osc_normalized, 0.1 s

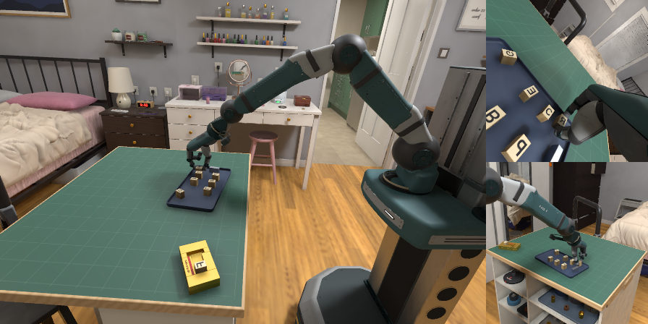R 699 -163 29, -1 -11 -99, 99 -12 0, 9, tips 15 30 124, 15 63 125, 6 44 71. Camera 593 644 428, -5 -91 -42, -100 4 4

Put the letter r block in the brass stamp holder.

[-0.002, 0.028, 0.073, 0.001, 0.001, 0.008, 1.00, 0.000, 0.013, -0.003, 0.003, -0.009, -0.003, 0.000, 0.000, -0.009]
